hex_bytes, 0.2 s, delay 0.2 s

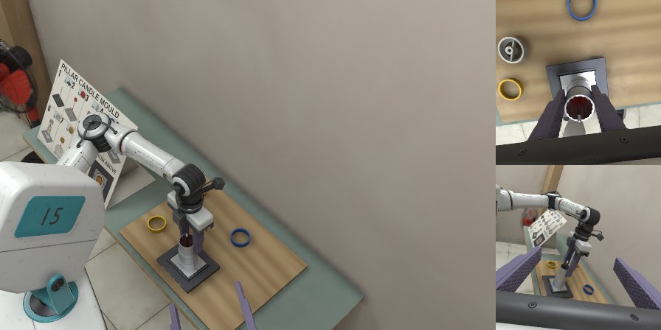R -24 962 503, -25 10 96, 93 -24 27, 128. L -80 1173 784, 0 100 0, 69 0 -73, 45. Camera 1291, 5 74 68, 100 -6 0

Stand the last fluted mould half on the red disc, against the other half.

8008008008008008000007F5800807800800800B21
